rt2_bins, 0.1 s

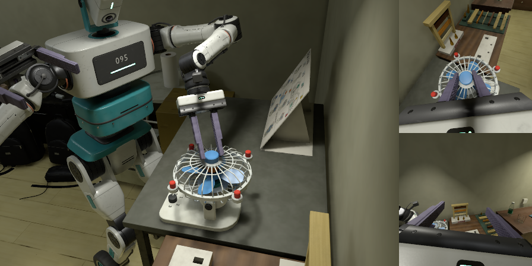R 414 -350 501, 96 22 -15, 20 -97 -14, 128. L 580 -49 224, 53 -34 -78, -54 -84 0, 41. Base. Camera 1085 -592 773, -60 59 -54, 73 68 -6

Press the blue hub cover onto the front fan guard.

0 128 128 128 128 128 128 0 128 128 126 128 128 128 194 128 128 128
